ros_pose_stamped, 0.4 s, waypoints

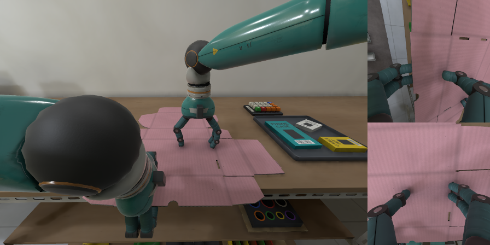R 548 -39 19, 0 -1 -100, 2 -100 1, 77, tips 0 -47 146, 12 47 146, -12 47 147. L 391 70 -1, 45 0 -89, 89 0 45, 47, tips 0 33 129, 12 -32 130, -12 -32 130. Base. Head 0 28. Camera 197 0 272, 88 0 -47, 0 -100 0
right_pose: {position: {x: 0.5476, y: -0.0391, z: 0.0192}, orientation: {x: 1.000, y: 0.009, z: 0.002, w: 0.003}}
right_gripper: {position: 0.0768}
right_thumb: {thumb_x: 0.0000, thumb_y: -0.0467, thumb_z: 0.1459}
right_index: {index_x: 0.0115, index_y: 0.0470, index_z: 0.1464}
right_middle: {middle_x: -0.0115, middle_y: 0.0474, middle_z: 0.1467}
left_pose: {position: {x: 0.3906, y: 0.0698, z: -0.0011}, orientation: {x: 0.688, y: 0.688, z: 0.163, w: 0.165}}
left_gripper: {position: 0.0470}
left_thumb: {thumb_x: 0.0000, thumb_y: 0.0326, thumb_z: 0.1294}
left_index: {index_x: 0.0115, index_y: -0.0316, index_z: 0.1305}
left_middle: {middle_x: -0.0115, middle_y: -0.0316, middle_z: 0.1303}
base: {forward: 0.0000, left: 0.0000, turn_left: 0.000}
head: {pan: 0.002, tilt: 0.489}

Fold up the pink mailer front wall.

right_pose: {position: {x: 0.5475, y: -0.0406, z: 0.0042}, orientation: {x: 1.000, y: 0.012, z: 0.003, w: 0.013}}
right_gripper: {position: 0.0816}
right_thumb: {thumb_x: 0.0000, thumb_y: -0.0524, thumb_z: 0.1466}
right_index: {index_x: 0.0115, index_y: 0.0468, index_z: 0.1462}
right_middle: {middle_x: -0.0115, middle_y: 0.0450, middle_z: 0.1476}
left_pose: {position: {x: 0.4206, y: 0.0699, z: 0.0389}, orientation: {x: 0.689, y: 0.687, z: 0.162, w: 0.164}}
left_gripper: {position: 0.0472}
left_thumb: {thumb_x: 0.0000, thumb_y: 0.0323, thumb_z: 0.1289}
left_index: {index_x: 0.0115, index_y: -0.0309, index_z: 0.1306}
left_middle: {middle_x: -0.0115, middle_y: -0.0308, middle_z: 0.1306}
base: {forward: 0.0001, left: -0.0001, turn_left: 0.001}
